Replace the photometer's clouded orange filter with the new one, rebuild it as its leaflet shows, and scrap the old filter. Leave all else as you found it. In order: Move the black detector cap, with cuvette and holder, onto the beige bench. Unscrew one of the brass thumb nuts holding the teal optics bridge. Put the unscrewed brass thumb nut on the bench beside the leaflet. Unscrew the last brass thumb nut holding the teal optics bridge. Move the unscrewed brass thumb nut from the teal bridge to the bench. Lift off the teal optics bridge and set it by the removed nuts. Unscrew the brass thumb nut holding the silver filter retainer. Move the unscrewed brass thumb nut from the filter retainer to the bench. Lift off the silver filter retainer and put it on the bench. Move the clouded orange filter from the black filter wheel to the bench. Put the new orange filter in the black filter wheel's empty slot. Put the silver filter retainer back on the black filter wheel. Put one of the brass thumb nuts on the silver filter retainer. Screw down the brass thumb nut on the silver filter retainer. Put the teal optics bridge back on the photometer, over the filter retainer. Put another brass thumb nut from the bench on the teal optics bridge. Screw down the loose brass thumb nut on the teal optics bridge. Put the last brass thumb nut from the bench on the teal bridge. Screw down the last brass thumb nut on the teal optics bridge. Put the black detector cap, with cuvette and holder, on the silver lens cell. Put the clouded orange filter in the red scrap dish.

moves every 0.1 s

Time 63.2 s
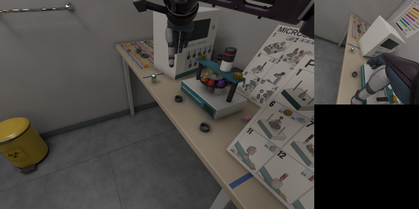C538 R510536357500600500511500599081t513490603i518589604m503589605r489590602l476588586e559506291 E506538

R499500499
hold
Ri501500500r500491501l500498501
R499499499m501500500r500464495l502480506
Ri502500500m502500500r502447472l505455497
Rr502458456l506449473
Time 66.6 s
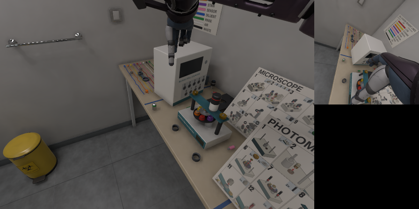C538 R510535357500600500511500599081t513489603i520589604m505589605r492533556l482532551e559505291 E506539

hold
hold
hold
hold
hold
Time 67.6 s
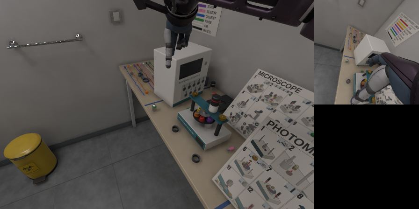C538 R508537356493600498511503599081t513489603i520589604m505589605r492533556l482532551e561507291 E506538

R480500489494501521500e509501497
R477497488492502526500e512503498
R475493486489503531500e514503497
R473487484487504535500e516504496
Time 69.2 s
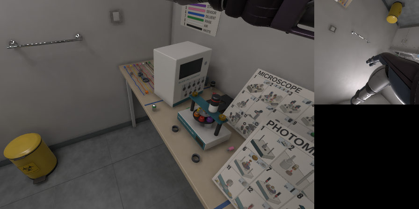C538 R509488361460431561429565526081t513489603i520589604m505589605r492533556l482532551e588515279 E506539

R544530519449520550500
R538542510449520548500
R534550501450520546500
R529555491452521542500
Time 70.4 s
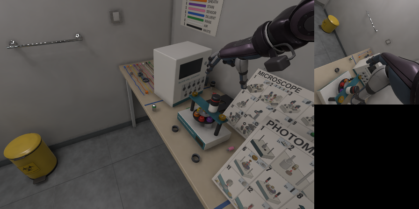C538 R545546341511597522432491573081t513489603i520589604m505589605r492533556l482532551e601526271 E506539

R501509477482505510500
R500506482487503507500
R499503488491502504500
R499501494495501502500
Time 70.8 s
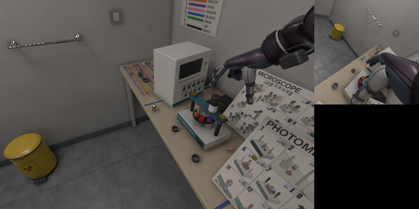C538 R545550333501600501437499578081t513489603i520589604m505589605r492533556l482532551e603528269 E506538

hold
hold
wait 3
R498499499
hold
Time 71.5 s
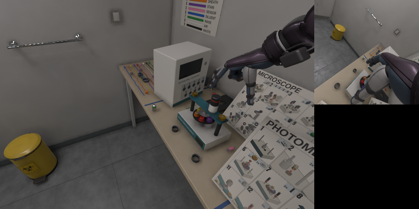C538 R545550332500600500437500578081t513489603i520589604m505589605r492533556l482532551e603528269 E506538

hold
hold
E495503
E475513
E448527
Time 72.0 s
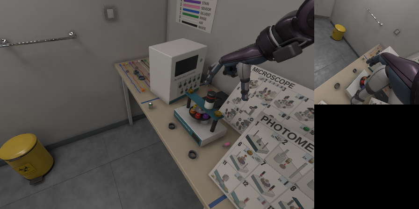C540 R540549335500600500433500574081t513489603i520589604m505589605r492533556l482532551e601528275 E503540

E430536
E434534
hold
hold
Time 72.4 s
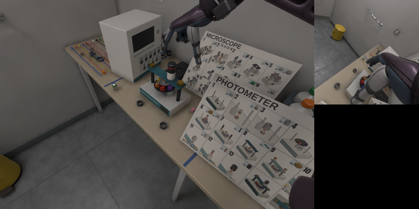C547 R513547343500600500417500555081t513489603i520589604m505589605r492533556l482532551e587526301 E489548

hold
hold
hold
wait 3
B502504496
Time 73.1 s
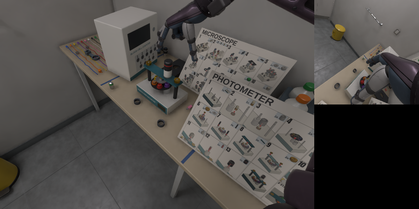C548 R512547344500600500416500554081t513489603i520589604m505589605r492533556l482532551e586526302 E488548

B505510490
B509517483
B513523477
R497500500 B516529471
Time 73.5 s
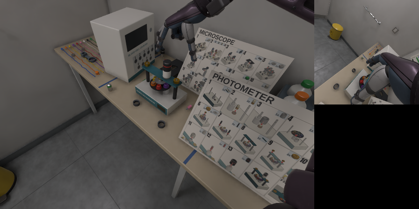C548 R511547344500600500416500554081t513489603i520589604m505589605r492533556l482532551e586525302 E488548

B519533466
B522538461
B525543456
B527548451
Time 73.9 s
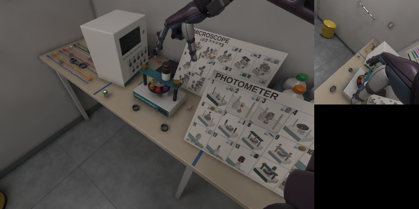C548 R511547344500600500416500554081t513489603i520589604m505589605r492533556l482532551e584526302 E488548

B530551448
B532555444
B534558441
B536560438
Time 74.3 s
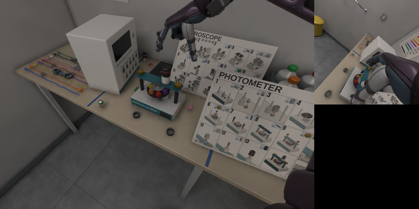C548 R511547344500600500416500554081t513489603i520589604m505589605r492533556l482532551e586526302 E488548

B537561437
B538562436
B537562436
B537562436
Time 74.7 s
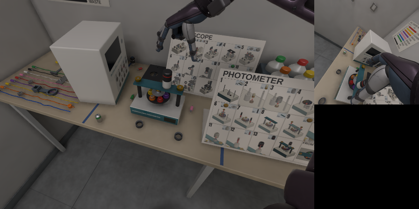C548 R512547344500600500416500554081t513489603i520589604m505589605r492533556l482532551e587526302 E488548

B536561437
B536559438
B534556442
B532555444
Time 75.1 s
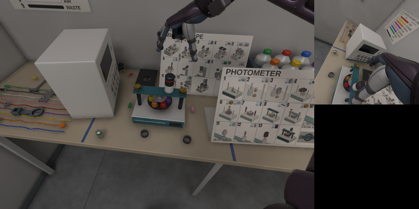C548 R512547344500600500416500554081t513489603i520589604m505589605r492533556l482532551e587526302 E488548

B530552447
B528548451
B526544455
B523539460
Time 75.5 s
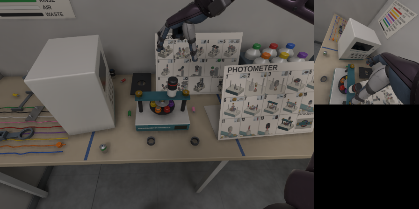C548 R512547344500600500416500554081t513489603i520589604m505589605r492533556l482532551e586526302 E488548

B520534465
B516528471
B512523476
B509517482
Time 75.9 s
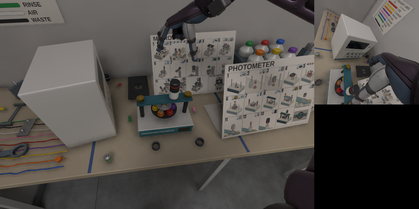C548 R512547344500600500416500554081t513489603i520589604m505589605r492533556l482532551e587526302 E488548

B506511489
hold
hold
hold
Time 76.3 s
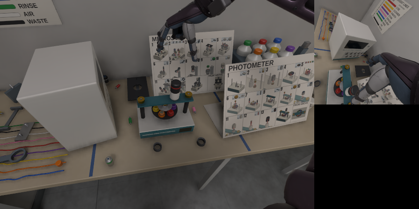C548 R512547344500600500416500554081t513489603i520589604m505589605r492533556l482532551e587526302 E488548

hold
hold
hold
hold
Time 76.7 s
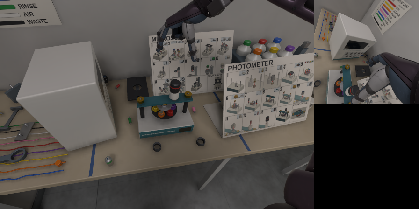C548 R512547344500600500416500554081t513489603i520589604m505589605r492533556l482532551e586526302 E488548

hold
R501512506500501500500t500504501i500495501m500495500
R503525513t500512501i500485501m500488500
R505535519500502500500t500512501m500488500
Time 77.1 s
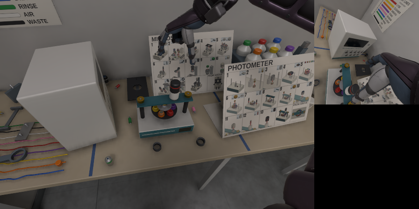C548 R512550346500600500416500555081t513492604i520585605m505586605r492533556l482532551e587528303 E488548

R506540521500503500500t500512500i500489500m500488500
R505538519501503500500t500510500i500496500m500495500
R504533515501503500500t500505500i500496500m500495500
R503526510t500505500i500498500e501507501
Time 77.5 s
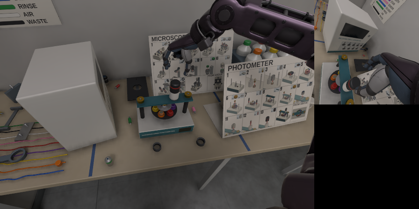C548 R515568355500600500419500559052t513508605i520571606m505573605r492533556l482532551e588536304 E488548

R502518506t501519497i499491499m500490498r500501498l500500498e501504500
R500508503t500507500i500496500m500496500r500501499l500500499
Rt500496500i500501500m500500501
R499500499m500503501r500500501l500500501
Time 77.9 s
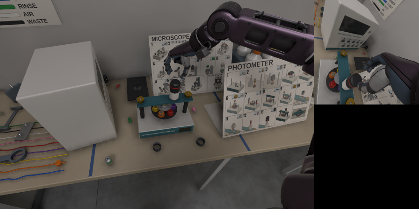C548 R516573357500600500419500559035t513518604i519566605m505567605r492534555l482532549e588537305 E488548

hold
hold
R499499499
R498505499t500499500
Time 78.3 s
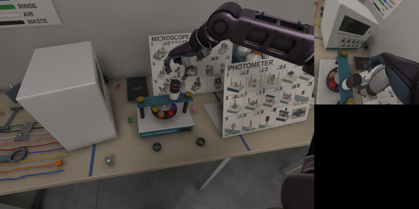C548 R516574357500600500419500559046t513510604i520569605m505569605r492534555l482532550e588537305 E488548

R498516498
R498525498500501499500
R499527498
R499524499500500500500
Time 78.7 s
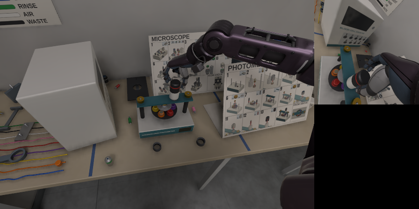C548 R515584357501600500420501560047t513509604i520569605m505569605r492534555l482532550e588540305 E488548

R499520499
R499513499
hold
hold
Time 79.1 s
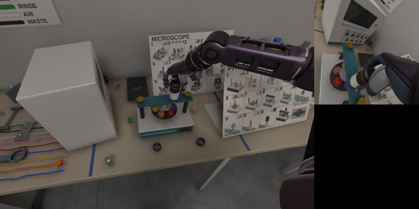C548 R515589357500600500420500559047t513509604i520569605m505569605r492534555l482532550e588543305 E488548

hold
Rt500506500i500495500m500495500
hold
Ri500495500m500495500
Rt500504500i500495500m500495500
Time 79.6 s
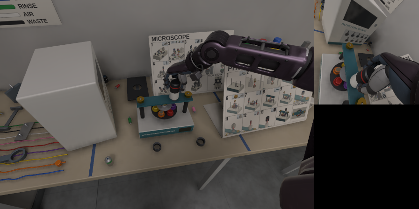C548 R515589357500600500420500559036t513515604i520563605m505564605r492534555l482532550e588543305 E488548

Rt500504500i500495500m500495500
Ri500495500m500495500
Rt500499500i500497500m500499500
Rt500506499i500497499m500497499r500500499l500500499
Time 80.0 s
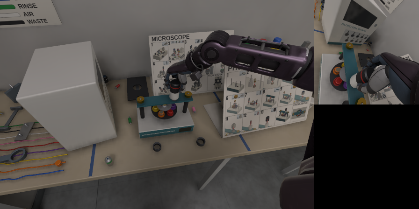C548 R515588357500600500420500559032t513516605i520560606m505561606r492534555l482532550e589543305 E488548

Rt501514498i500495499m500494498r500500497l501500498
Rt501519495i499493498m500492497
Rt501518496i499492498m500492497r500500498l501500498
Rt501518496i499490498m500490497r500500498l501500498
Rr500500498
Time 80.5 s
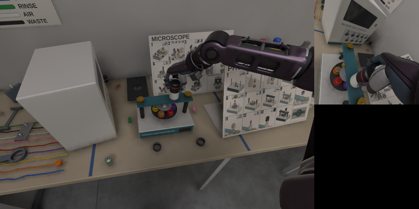C548 R515589357500600500420500559029t513518604i520559605m505560605r492534552l483532547e588543305 E488548

Rr500500498l500500498
Rt501518495r500500498l500500498
R499497499
R499493499r500500498l500501498
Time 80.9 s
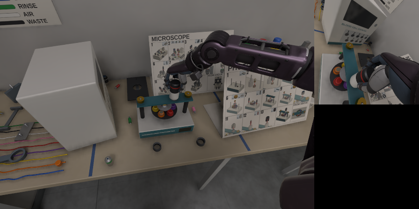C548 R515588357500600500420500559029t513518604i521559605m505560605r492534550l483532545e588543305 E488548

R499489499
R499487499
R499489499t502518496r500501499l500501499
R499494499
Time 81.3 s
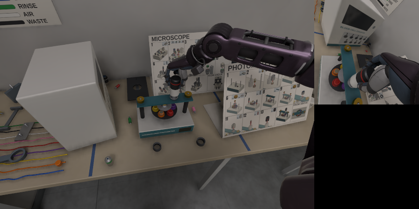C548 R515584357500600500420500559029t513518604i521559605m505560605r492534548l482534543e588541305 E488548

hold
hold
Rt502519495r499501499l500501500
R500493496
